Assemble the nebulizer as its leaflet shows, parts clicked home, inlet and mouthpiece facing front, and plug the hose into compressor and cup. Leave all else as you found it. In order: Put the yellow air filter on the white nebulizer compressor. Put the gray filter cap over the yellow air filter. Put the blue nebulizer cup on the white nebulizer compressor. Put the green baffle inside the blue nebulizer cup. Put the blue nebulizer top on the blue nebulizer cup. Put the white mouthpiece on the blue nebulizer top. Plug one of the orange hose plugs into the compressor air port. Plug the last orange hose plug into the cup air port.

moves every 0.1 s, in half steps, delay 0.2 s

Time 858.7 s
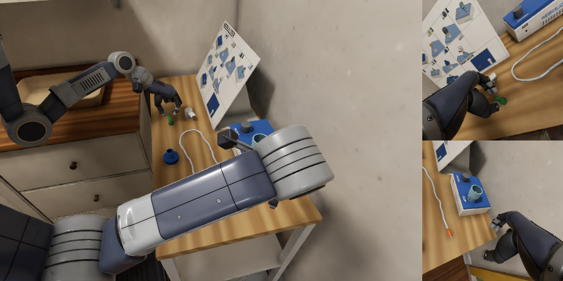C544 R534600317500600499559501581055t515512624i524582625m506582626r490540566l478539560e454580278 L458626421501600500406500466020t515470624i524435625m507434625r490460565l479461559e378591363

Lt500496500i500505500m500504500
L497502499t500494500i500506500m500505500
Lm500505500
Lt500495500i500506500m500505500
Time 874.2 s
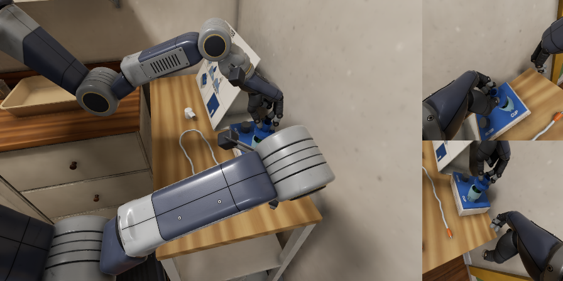C544 R535600317500600500559501581055t515512624i524582625m506582626r490540566l478539560e454580278 L531591362507599486400506492003t518460622i528432627m505453619r490457556l478458551e429574370

L496502501i493531487
Li492532486m501492505
Li492533485m501492505
L497502499502500499500t499480490i494531487m501487507r500499499
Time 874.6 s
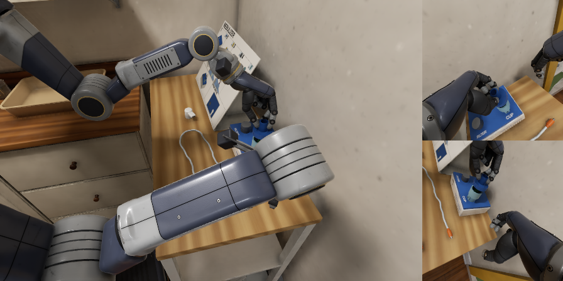C544 R535600317500600500559501581055t515512624i524582625m506582626r490540566l478539560e454580278 L530592362512596475401510491003t517460622i526431627m505453620r490457556l478458551e426576371

L497506499506500500500t499484493i492531487
L497512497511500503500
L497518499509500503500i491528489m501491505
L497520499i499529490m501486507
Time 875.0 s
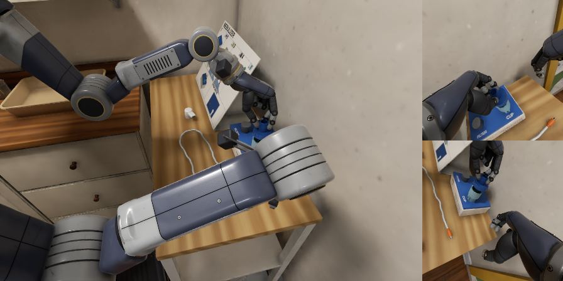C544 R534600317500600499559501581055t515512624i524582625m506582626r490540566l478539560e454580278 L530593362512597478401510491003t516459622i526430627m505452620r490456556l478458551e426576371

L496522501i500533488m501483508
L496522501t499484493i496533487m501485507
L498522501t501484493m501490505
L497526499t507479489i487516494m500507495
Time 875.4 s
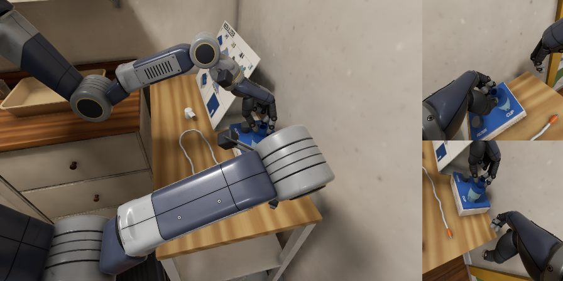C544 R534600317500600499559501581055t515512624i524582625m506582626r490540566l478539560e454580278 L530597362511598481401509492002t513459622i533436626m505449622r490456555l478458551e425577370

L498534501t508476488i488519493m500508495
L496540501t508473485i488523491m500509494
Lt508476488i492527490m500506497
Lt508476488i493530489m499509496
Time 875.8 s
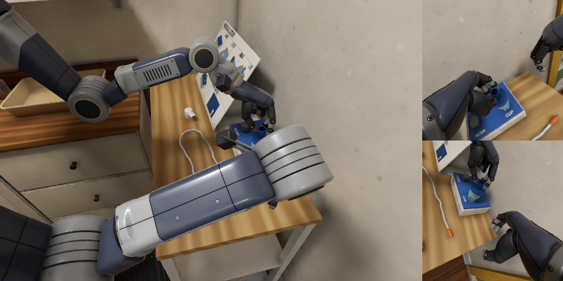C544 R534600317500600500559500581055t515512624i524582625m506582626r490540566l478539560e454580278 L530600363511597481401510491000t510456620i527432627m506451620r490456555l478458551e424577370

L494510496
L494504494t506476488i496532488
L494498494i501532488
L494494489t502475487m499508495
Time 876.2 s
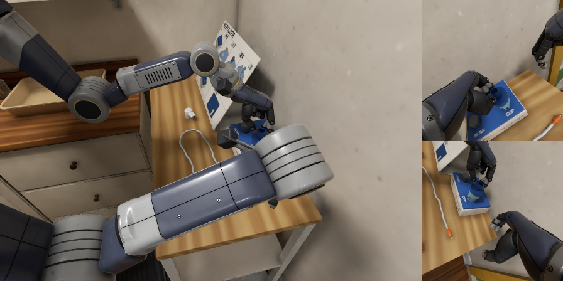C544 R534600317500600499559501581055t515512624i524582625m506582626r490540566l478539560e454580278 L530600364512597481401510491000t513456620i517434626m506452621r490456555l478458551e424577371

L493492485t500475487
Lt504475486i496516493m498512493
Lm499513493
L497498497
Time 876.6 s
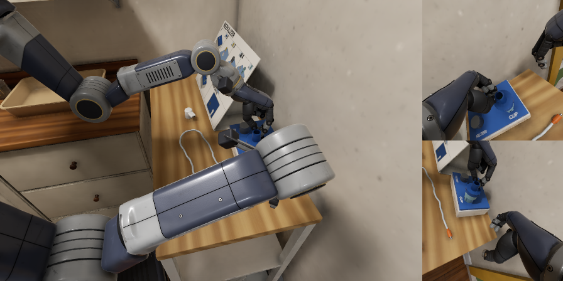C544 R535600317500600499559501581055t515512624i524582625m506582626r490540566l478539560e454580278 L530600363511598481401509491000t515451619i525449623m506450622r490456555l478458551e424577370

R496502501t500504500i500496500m501495500 L498496501t500516505i502493501m500490503r500503508l501502506
R487506504t500512500i500488500m501488500 L499482509t500524505i502487501m501481503
R474512510502502499500t500512500i500488500m500488500 L496470520t500532505i502482501m501475503
R460516519505504496500t500511500i500488500m500487500 L472486545502492499500t500528502i502480500m500479501
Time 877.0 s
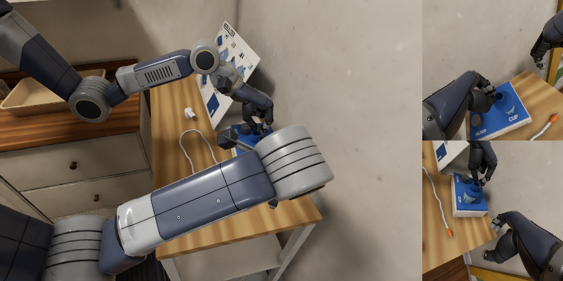C544 R534600317500600500559501581052t515513624i524580625m506579626r490540566l478539560e453581278 L529599363510598481401509492000t515453621i521444625m506447623r490458559l479460554e425577371

R449520525507508496500t500510500i500489500 L448514567504484501500t500515500r500500502l500500502
R439524532508512493500t500509500i500495500m500494500 L431532581506476504500i501493500r500500502
R433524538510514491500t500504500i500495500m500496500 L428536584506472504500t500501500r500500502
R431520547511516490500i500499500m500499500 L429538586506470506500l500500501
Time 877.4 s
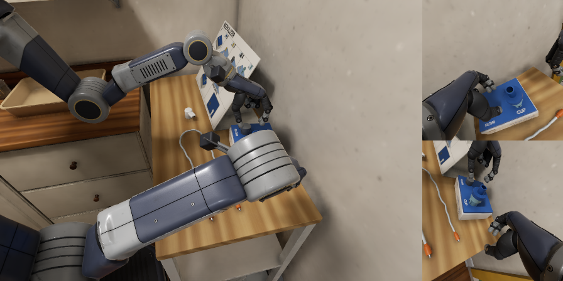C544 R525604321502600503562496578023t515527625i524565625m506565626r490540566l478539560e441586276 L522598374512598484402509484047t515485625i524423625m506423625r490459564l479460558e417581373

R436516554513518487500t501507498i499495499m500495498l500500499 L429538586507468508500l500500501
R442516563513518487500t500502500i500498500m500499500l501500500 L430538583507466508500
R449518565513518487500t500507498i500497499m500496498r500500499l501500499 L430538583507466508500
R462532565512518486500t501512496i499494498m500494497r500500497l501500497 L431538585507466508500
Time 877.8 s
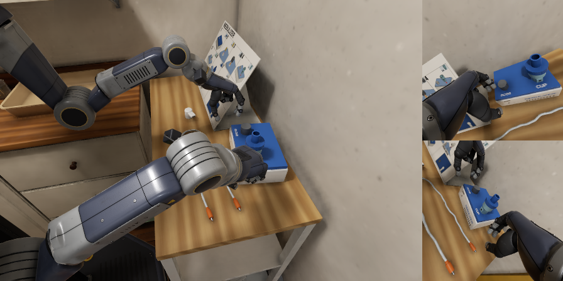C544 R512608333512599511571484569013t516533624i523561625m506561625r490540566l478539559e424590272 L507606393510599491408506461048t515485625i524422626m506422625r490459565l478461559e406587372

R471550562512518486500t500498500i500501500m500501500r500500501l500500501 L429538586507466508500
R482562554510516486500l500500501 L429538586505468509500
R490564547509514489500r500500502 L430536583504470507500
R494558542508512491500 L435534578504474507500
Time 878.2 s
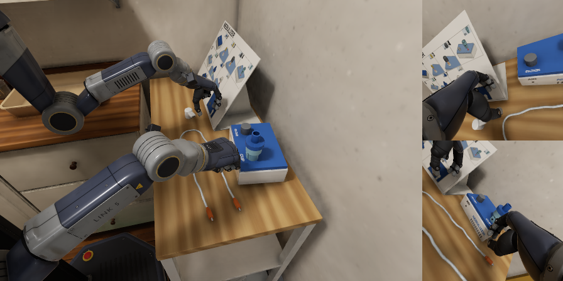C544 R505616347523596517577471557005t516538622i523558624m506558624r490540565l479539558e418591268 L491614412506600497421503439048t515485625i524422626m506422625r490459565l478460559e398589371

R498548532506508492500 L441532571502478506500
R504536520503504495500 L456524554501486504500
R509524508501504497500 L469518535501492504500
R507512502 L483510518
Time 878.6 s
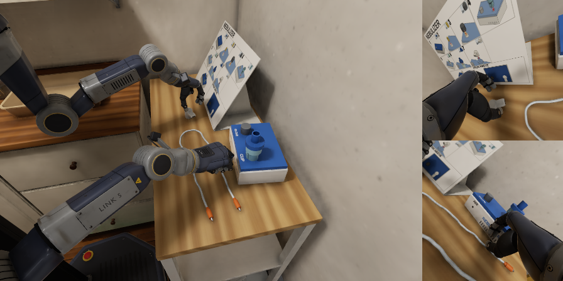C544 R504627355531593520579464550014t515532624i523561625m506561625r490540566l479539559e420591270 L478621429502600499433500426048t515485625i524422626m506422625r490459565l478460559e394590371

hold
hold
R499500498
hold
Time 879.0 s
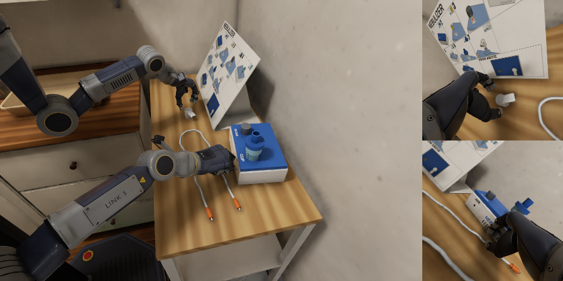C544 R506630356532593519579463549014t515532624i523561625m506561625r490540566l479539559e421591271 L475622432500600499435500424048t515485625i524422626m506422625r490459565l478460559e394590371

hold
L499500498
R502500499 L501498497
hold
R499502498
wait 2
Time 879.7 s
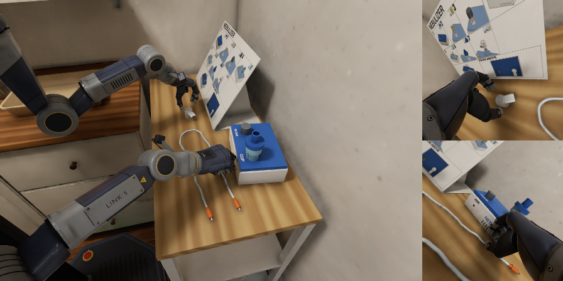C544 R506629356532593519579463549014t515532624i523561625m506561625r490540566l479539559e421591271 L475622432500600500435500424048t515485625i524422626m506422625r490459565l478460559e394590371

R506500500
R515500501
R520502502
R518502503
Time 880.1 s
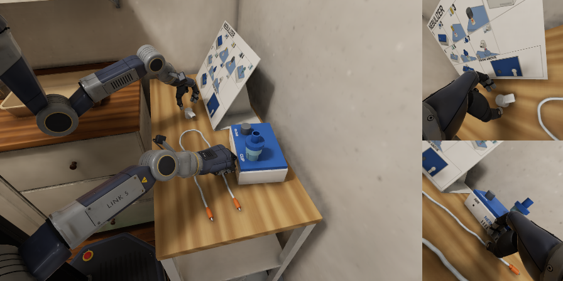C544 R508629356532593519579463549014t515532624i523561625m506561625r490540566l479539559e422590272 L475622432500600500435500424048t515485625i524422626m506422625r490459565l478460559e394590371

R521502500
R527504500m500508503 L500504500
R532506500m500511504
R530506501m500514505
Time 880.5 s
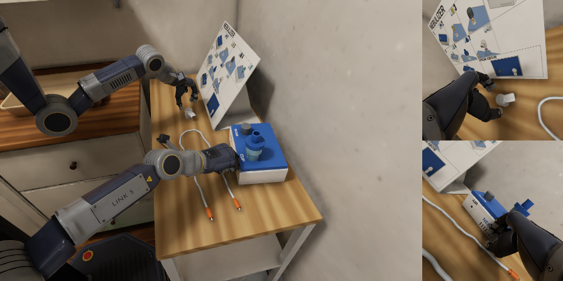C544 R510629357533592520578462549010t515532624i523561625m506552622r490540566l479539559e424590273 L475622432500600500435500424048t515485625i524422626m506422625r490459565l478460559e394590371

R523506499m500517506
R513504500m500519506
R491498497m500519506
R471486488499500504500m500518504
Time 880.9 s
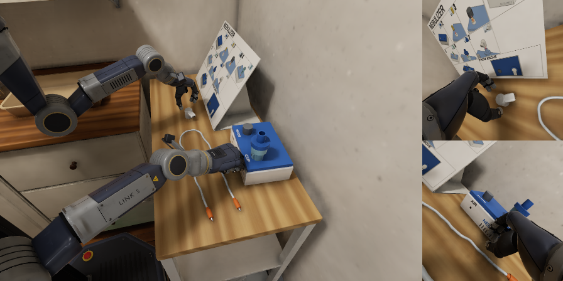C544 R513629357533592520579462549012t515532624i523561625m506556624r490540566l479539559e425590274 L475622432500600500435500424048t515485625i524422626m506422625r490459565l478460559e394590371

R472468459495500510500
R484452425490502516500m501496499
R505444404488502521500m500490498
R519442395486502523500m500489498
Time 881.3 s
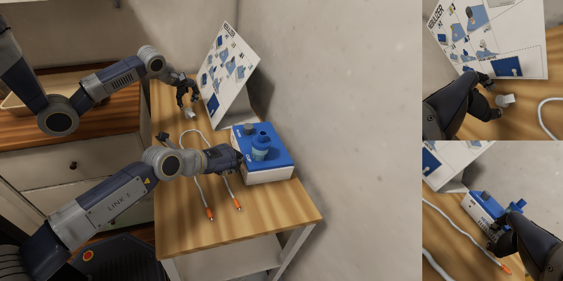C544 R508623348527595516581469549020t515532624i523561625m506572628r490540566l479539559e420591270 L475622432500600499435500424048t515485625i524422626m506422625r490459565l478460559e394590371

R525440395485502526500
R525440395485502526500m500497499
R524442398486502523500
R520448405489502518500
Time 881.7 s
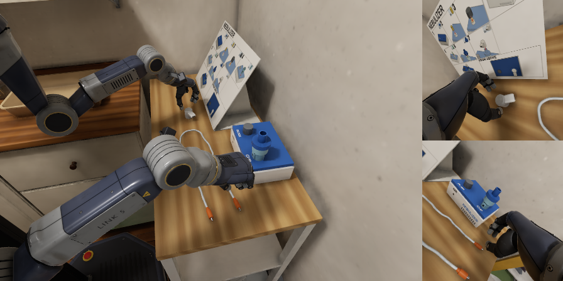C544 R513610325510599506586488550015t515532624i523561625m506562626r490540566l479539559e424590271 L475622432500600500435500424048t515485625i524422626m506422625r490459565l478460559e394590371

R514460426494502513500
R509474449496500508500
R504486473497500503500
R501496491
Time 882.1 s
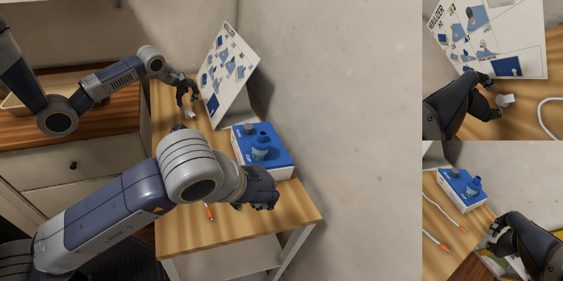C544 R516601309500600501587499550014t515532624i523561625m506561625r490540566l479539559e431589273 L475622432500600500435500424048t515485625i524422626m506422625r490459565l478460559e394590371

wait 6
R497502499
hold
hold
hold
L498518501500498500500t500496500i500502500m500501500
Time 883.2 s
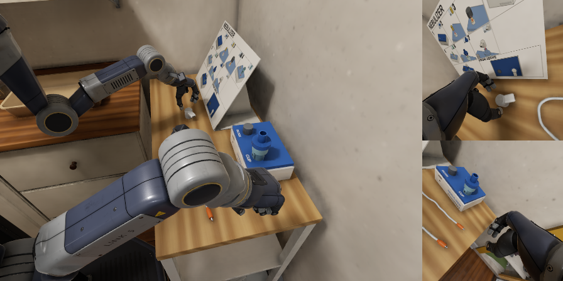C544 R516601308500600500587500550014t515532624i523561625m506561625r490540566l479539559e432589274 L475622432500600500435500424048t515485625i524422626m506422625r490459565l478460559e394590371

L498536501t500490498i500505499m500504499r500500499l501500499
L498544501500498500500t500495500i500502500m500502500r500501500l501500500
L498538501t500501500
L497524499r500500501
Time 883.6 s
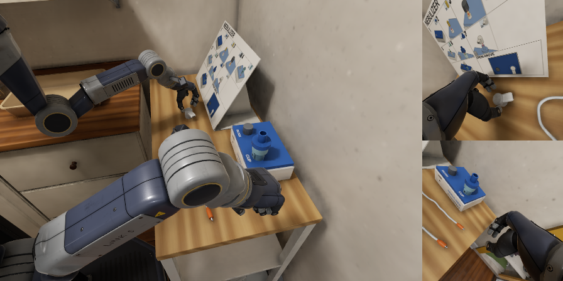C544 R516601308500600500587500550014t515532624i523561625m506561625r490540566l479539559e432589274 L475628432500600499436500424038t515478624i524425625m506425625r490459565l479461559e393590371

hold
hold
Lt500495500i500505500m500504500
Lm500505500
Lt500495500i500505500m500505500
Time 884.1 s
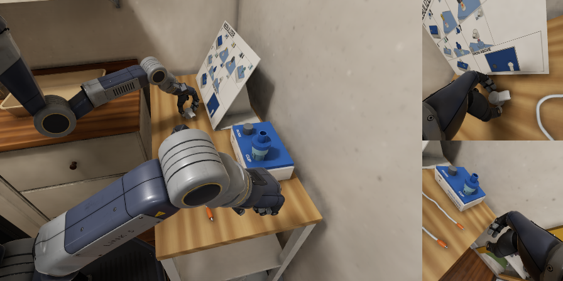C544 R516601308500600500587500550014t515532624i523561625m506561625r490540566l479539559e432589274 L475631432500600500436500423043t515482624i524424626m506424625r490460566l479460559e392590371

Lt500495500i500506500m500505500
Lt500496500i500506500m500505500
Lt500496500i500506500m500505500
Lt500495500m500505500
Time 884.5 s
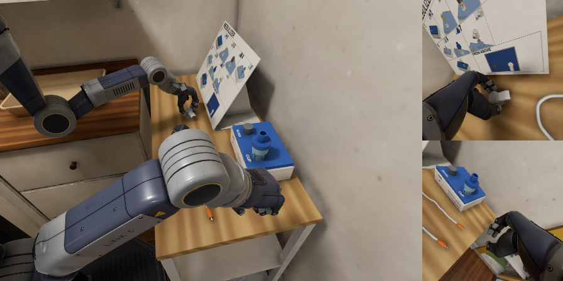C544 R516601308500600500587500549014t515532624i523561625m506561625r490540566l479539559e432589274 L475631432500600500436500423030t515476625i524431626m506431625r490460566l479460559e392590371

Lt500500499i500501500m500505500
Lt500495499i499504499m500502499
Lt501485496i499509497m500505497r500500498l500500499
Lt502479495i499511497m500507497r500500497l500500497
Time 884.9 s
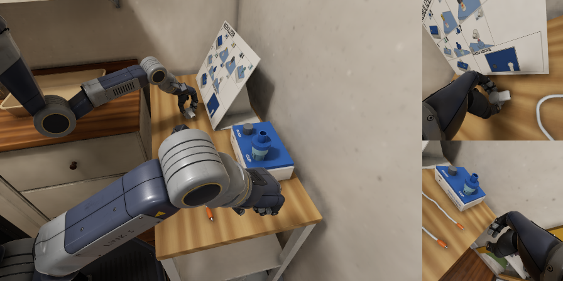C544 R516601308500600500587500550014t515532624i523561625m506561625r490540566l479539559e432589274 L475631432500600500436500423026t515476624i524434626m506435626r490460566l479460559e392590371

Li499510497
Lr500500497
Lr500500497l501500498
Ll501499498
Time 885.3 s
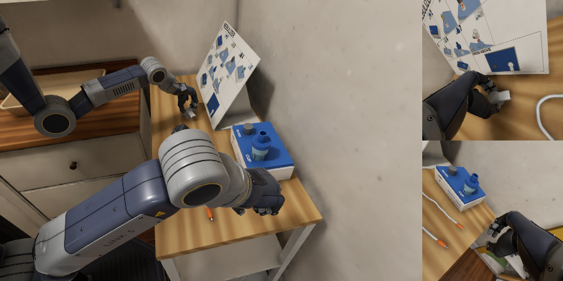C544 R516601308500600500587500550014t515532624i523561625m506561625r490540566l479539559e432589274 L475631432500600500436500423024t515473624i524435625m506435625r490460563l479460556e392590371

Lr500500497l500499498
Ll500500498
L499498498r500499497l500500498
L499480498
L504456492502504499500
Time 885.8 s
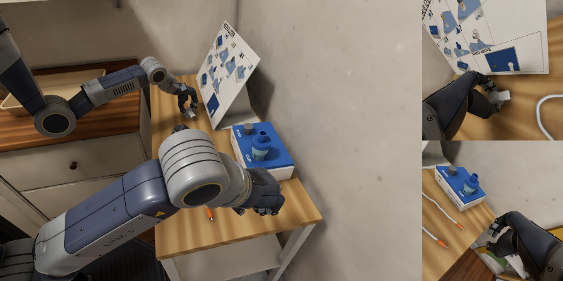C544 R516601308500600500587500550014t515532624i523561625m506561625r490540566l479539559e432589274 L475631432500600500436500423024t515473624i524435625m506435625r490460559l479460554e392590371

L516436478502516499500r499499498l500499498
L528422462500530500500
L535412453498544501500t503480494i498511497m500508497
L539408450500552500500r500498499
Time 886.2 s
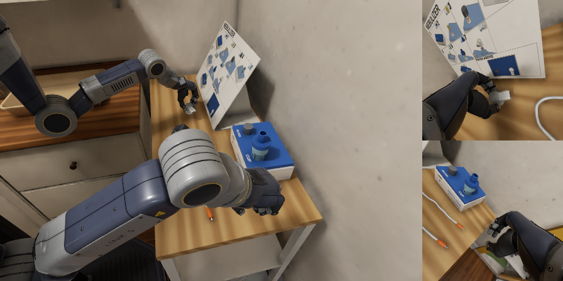C544 R516601308500600500587500550014t515532624i523561625m506561625r490540566l479539559e432589274 L478620429500600500430500429024t515473624i524435625m506435625r490459557l479459552e395589372

L537410450500554500500t503478493i498512496m499509496
L535414451498556501500t503476492i497514496m499510496
L535422451498556501500t503475491m499511495
L537432450499554498500
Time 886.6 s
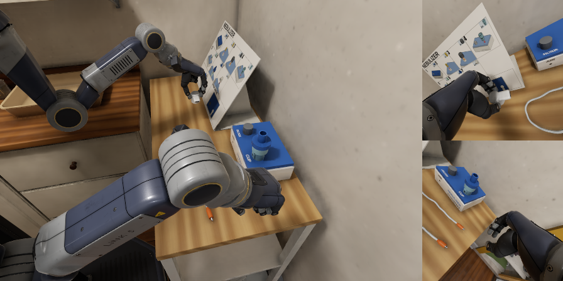C544 R516601308500600500587500549014t515532624i523561625m506561625r490540566l479539559e432589274 L486600418500600500408500460023t515473624i524435626m506435625r490457556l478459551e405586377

L542448442499554498500i498515495
L548462434500556500500
L551480431498556501500t501483495i499512496m500507497l500499500
L553494428498554501500
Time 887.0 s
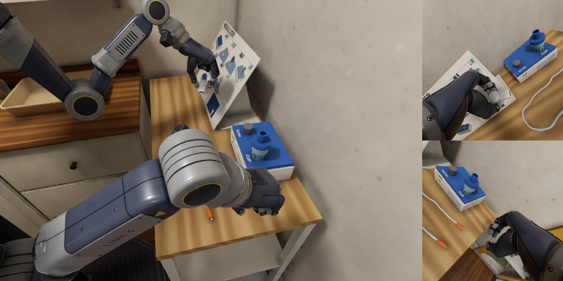C544 R516601308500600500587500549014t515532624i523561625m506561625r490540566l479539559e432589274 L495587406500600500400500501023t516472624i524434626m506435625r490457556l478459551e416581382

L554500426499554498500t501481495
L556500425499554498500t501478494i498512497m500509497
L557500423499554498500t502476492i498513496m500510496e555458495
L560500420500554500500t502474491i497514496e560452489
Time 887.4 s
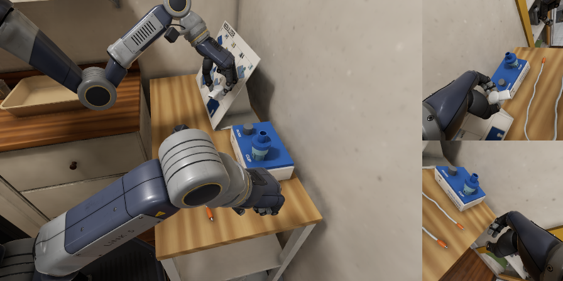C544 R516601308500600500587500549014t515532624i523561625m506561625r490540566l479539559e432589274 L507585391500600500409500542023t515473624i524435625m506436625r490457556l478458551e426574383

L563502415499554498500
L564500412499552498500
L562500417499546498500
L554502426499538498500
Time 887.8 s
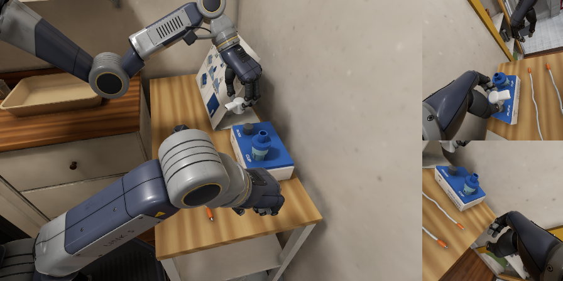C544 R516601308500600500587500549014t515532624i523561625m506561625r490540566l479539559e432589274 L521585373500600500434500575023t515473624i524434626m506435625r490457556l478458551e439561381

L538508448499524498500
L520514470499514498500
L506512487
L501504497t502479493i499514495m500509496
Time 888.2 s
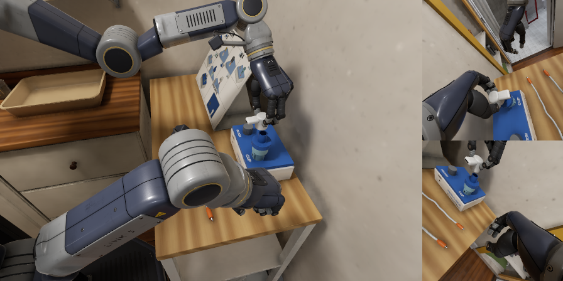C544 R516601308500600500587500549014t515532624i523561625m506561625r490540566l479539559e432589274 L532586359500600500455500589023t515472624i523434626m506435625r490457556l478458551e449548377

Lt501483495i499511496m500507497
hold
Li498510497
hold
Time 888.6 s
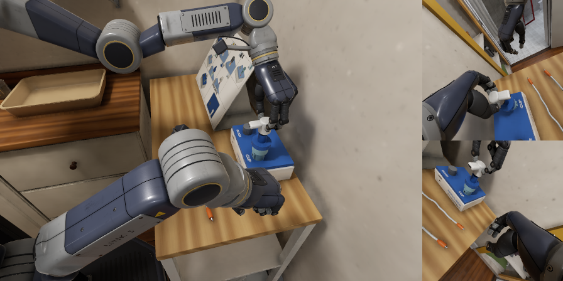C544 R516601308500600500587500550014t515532624i523561625m506561625r490540566l479539559e432589274 L532587358500600500456501590023t515473624i524435625m506435625r490457556l478458551e449547377

L496502501
hold
hold
hold
L496508501501500504500
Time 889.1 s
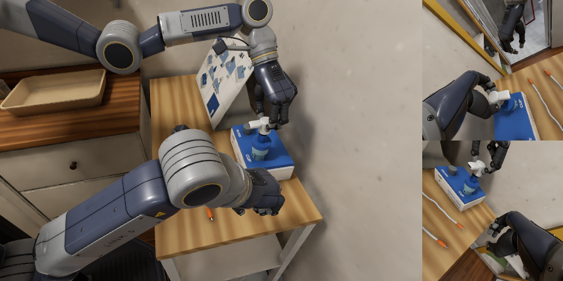C544 R516601308500600500587500550014t515532624i523561625m506561625r490540566l479539559e432589274 L532587358500600499456501590023t515473624i524434625m506435625r490457556l478458551e449548377

L496516501502500508500
L497520499
L499520498
L497522499
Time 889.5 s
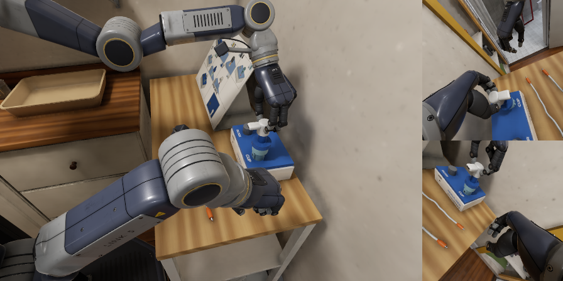C544 R516601308500600500587500549014t515532624i523561625m506561625r490540566l479539559e432589274 L532590359497600500456498590023t515473624i524435625m506435624r490457556l478458551e450546377

R498502501 L496530499t502479494i498511497m500508498
L496530501t503477492i498513496m500509497
L496528501t503474492i498514496m500510497
L496528501
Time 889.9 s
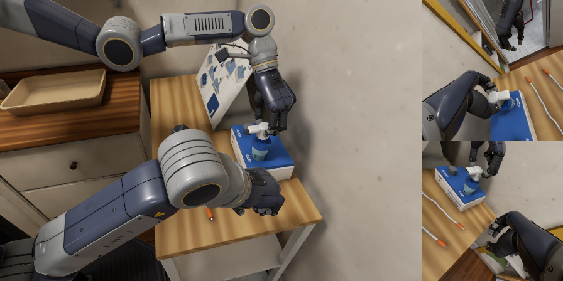C544 R516600308500600500587500549014t515532624i523561625m506561625r490540566l479539559e432589274 L532592358498600500456499590023t515473624i524435625m506436624r490457556l478458551e450546377

L496522501t503475492m500510496
L496514501
L496508501
L496504501
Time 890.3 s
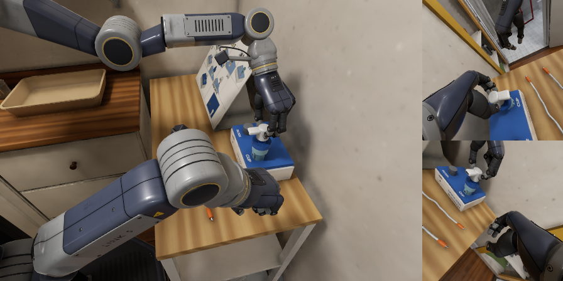C544 R516601308500600500587500550014t515532624i523561625m506561625r490540566l479539559e432589274 L532593358498600500456499590023t515473624i524435625m506436624r490457556l478458551e450546377

L496500501
L496498501
Lt503478493i497512496m500508497
Lt502482495i498511497m500507498
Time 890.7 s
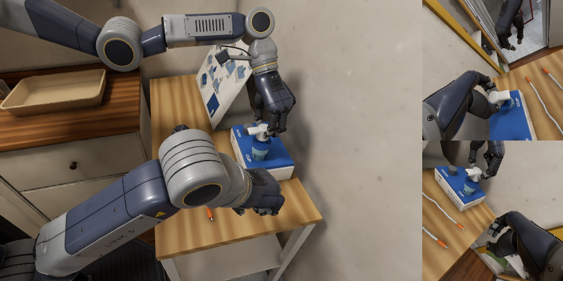C544 R516601308500600500587500549014t515532624i523561625m506561625r490540566l479539559e432589274 L532593359497600500456498590023t515473624i524435625m506435625r490457556l478458551e450546377

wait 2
Rt499496502i500507502m500497497
Rt499482503i498521503m499486485
Rt499467501i495534501m499482468
Rt500462498i495535498m500488459
Rt501471496i495525496m501496469
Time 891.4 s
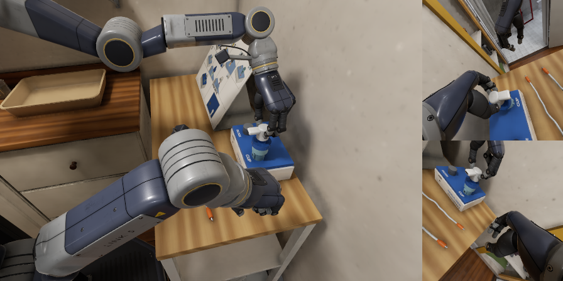C544 R516601308500600500587500549026t514522626i523574628m505552616r490540566l479539559e432589274 L532593359497600500456498590023t515473624i524435626m506435625r490457556l478458551e450546377

Ri496512497m501500483
Rm501499493
Rm500500495
Lt502486497i498508498m500505498
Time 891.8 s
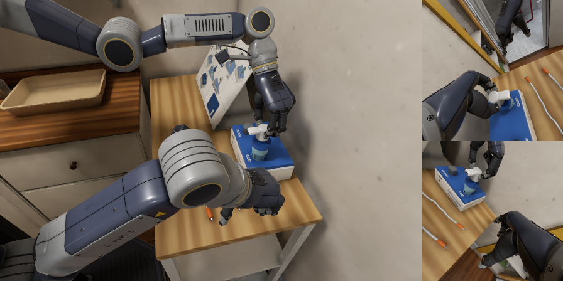C544 R516601308500600500587500549071t515488623i517605624m506544578r490540566l479539559e432589274 L532593359497600500456498590023t515473624i524435626m506435625r490457556l478458551e450546377

Lt501495499i499503499m500502499
Lt500501500i500499500m500499500
Lt500502500i500498500m500498500
Lt500503500i500497500m500497500
Lt500504500i500496500m500496500
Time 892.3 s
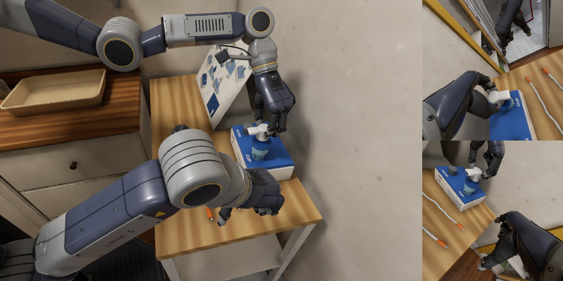C544 R516601308500600500587500550072t515487623i516605624m506544575r490540566l479539559e432589274 L532593359497600500456498590026t515474624i524433626m506434625r490457556l478458551e450546377

Lt500508500i500491500m500491500r500502504l500502503
L497502499t500506500i500493500m500493500r500501503l500501503
Lr500502507l500501504
Li499500500r500501504l500501502
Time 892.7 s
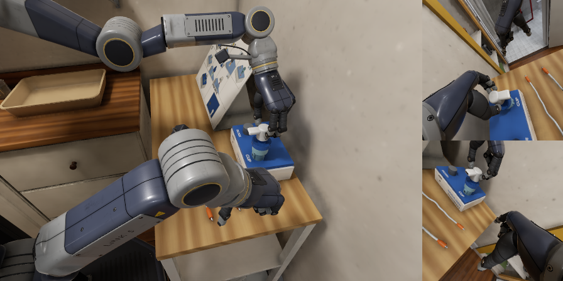C544 R516601308500600500587500550072t515487623i516605624m506544575r490540566l479539559e432589274 L532593359497600501456498590039t515480624i524426626m506427625r490458558l478459552e450546377

R499504503499500498500t499509502i499491502 L497496499t500493500i499506500m500504500r500502507l501502506
R496520514490502495500t499516501i499484500 L499478504500498500500t500486500i500513500m500512500
R495538529480502490500t500516499i500484498 L506458513500492500500i500514500
R495552544464504480500t500512495i500489492 L524458543497476497500t500490500i500507500m500512500
